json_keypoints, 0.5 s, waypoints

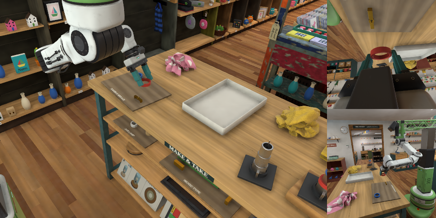R 633 253 129, 17 -54 -82, 95 30 0, 57. Base. Camera 86 -628 757, 48 63 -61, 82 -58 4
{"arm": {"points": [612.5, 318.2, 227.9, 596.9, 241.3, 129.3, 670.1, 264.5, 129.5]}, "base": [0.0, 0.0, 0.000]}

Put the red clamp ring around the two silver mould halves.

{"arm": {"points": [662.6, 126.1, 255.9, 636.6, 53.5, 157.7, 705.1, 61.6, 157.7]}}
